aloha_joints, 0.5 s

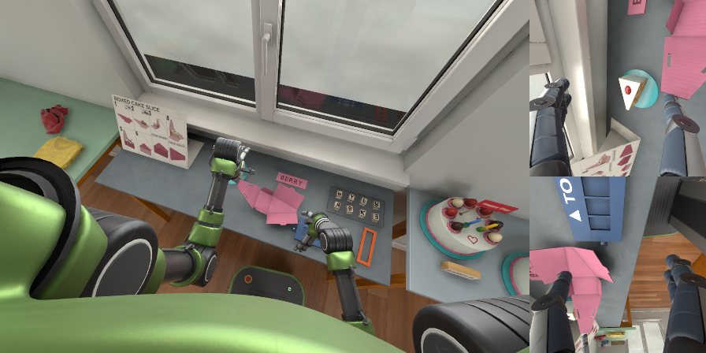R joints -17 -28 120 5 -48 -157, 344 -85 126, 0 34 -94, -100 0 0, 126, tips 0 -75 145, 12 74 147, -12 74 147. L joints -1 1 110 -4 -112 -6, 544 215 210, 63 -2 -78, -77 11 -63, 126, tips 0 75 146, 12 -74 147, -12 -74 147. Torso joints 751. Base. Camera 97 14 960, 48 10 -87, 21 -98 0
[-0.025, 0.016, 1.926, -0.061, -1.954, -0.101, 1.00, 0.000, 0.075, 0.146, 0.012, -0.074, 0.147, -0.012, -0.074, 0.147, -0.301, -0.488, 2.088, 0.081, -0.833, -2.746, 1.00, 0.000, -0.075, 0.145, 0.012, 0.074, 0.147, -0.012, 0.074, 0.147, 0.751, 0.000, 0.000, 0.000]

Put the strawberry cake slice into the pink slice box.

[0.041, 0.061, 1.873, 0.140, -1.953, 0.223, 1.00, 0.000, 0.075, 0.146, 0.012, -0.074, 0.147, -0.012, -0.074, 0.147, -0.301, -0.488, 2.087, 0.081, -0.833, -2.746, 1.00, 0.000, -0.075, 0.145, 0.012, 0.074, 0.147, -0.012, 0.074, 0.147, 0.751, 0.000, 0.000, 0.000]
